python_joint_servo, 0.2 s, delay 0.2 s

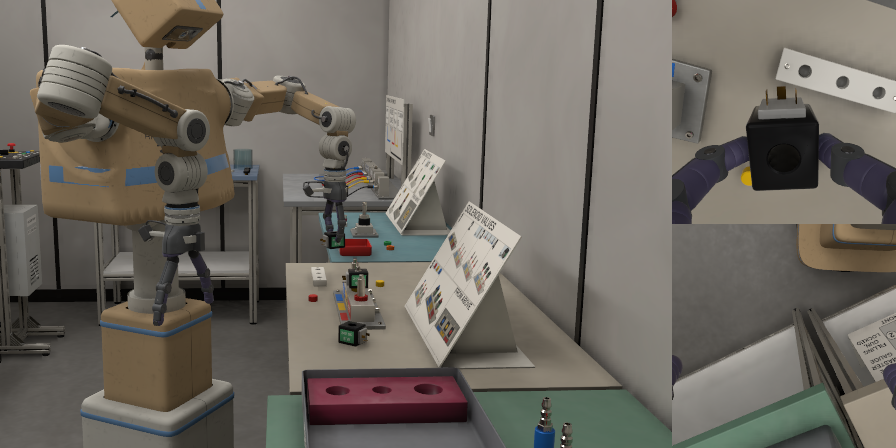R joints 110 47 -124 129 -67 -1 78, 298 -302 1018, 1 0 -100, 0 100 0, 126, tips 0 -74 146, 0 74 147. L joints 58 97 -75 121 -73 -5 71, 199 512 987, 0 0 -100, -74 68 0, 36, tips 0 26 146, 0 -26 146. Torso joints 629. Base. Camera 1120 -1435 1426, -42 89 -19, 90 43 1
right.servo_j([1.923, 0.813, -2.157, 2.248, -1.169, -0.022, 1.361])
right.gripper.move(0.126)
right.move_thumb(0.000, -0.074, 0.146)
right.move_index(0.000, 0.074, 0.147)
left.servo_j([1.010, 1.699, -1.309, 2.117, -1.276, -0.094, 1.242])
left.gripper.move(0.036)
left.move_thumb(0.000, 0.026, 0.146)
left.move_index(0.000, -0.026, 0.146)
torso.move(0.629)
base.move(0.000, 0.000, 0.000)

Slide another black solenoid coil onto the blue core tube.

right.servo_j([1.930, 0.813, -2.164, 2.254, -1.165, -0.022, 1.365])
left.servo_j([1.256, 1.456, -1.405, 2.137, -1.460, -0.110, 1.327])
left.gripper.move(0.021)
left.move_thumb(0.000, 0.004, 0.138)
left.move_index(0.000, 0.006, 0.134)
